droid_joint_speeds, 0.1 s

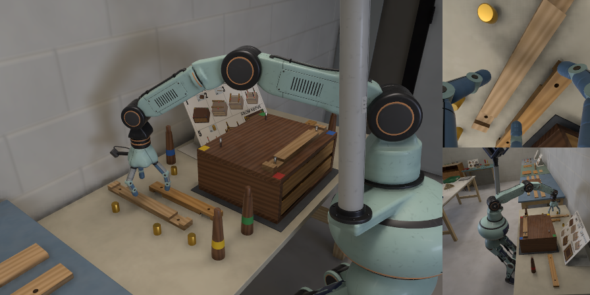R joints -40 65 51 -7 57 116, 486 442 75, 1 0 -100, 30 -95 0, 104, tips 0 -46 146, 58 34 147, -58 34 146. Torso joints 255. Base. Camera -499 819 752, 73 -50 -47, -57 -82 -1

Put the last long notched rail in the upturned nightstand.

[0.01, 0.10, -0.05, 0.00, -0.05, 0.00, 0.27, 0.000, 0.000, 0.000, 0.000, 0.000, 0.000, 0.000, 0.000, 0.000, 0.000, 0.000, 0.000, 0.00]
